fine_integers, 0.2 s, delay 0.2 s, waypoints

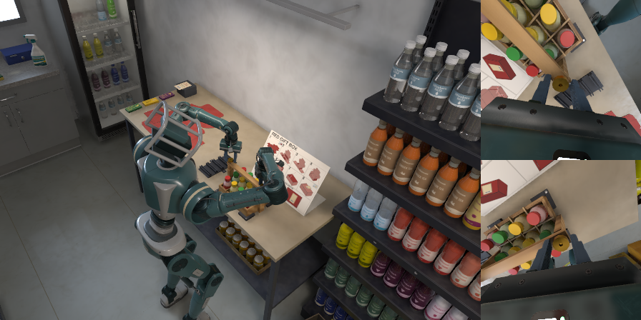R 435 -185 1041, 0 -1 -100, -24 -97 1, 38. L 431 72 1041, 0 0 -100, -61 80 0, 38. Base. Camera -511 -1102 2331, 50 57 -65, 77 -63 3
43482,-18519,104051,31125,-3727,-15,3790,43071,7220,104073,-10045,29753,70,3791,0,0,0

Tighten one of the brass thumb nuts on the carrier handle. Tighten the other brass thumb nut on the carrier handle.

43497,-18470,104109,29625,10376,-36,3790,43080,7189,104176,-22097,22263,36,3791,13,5,-4
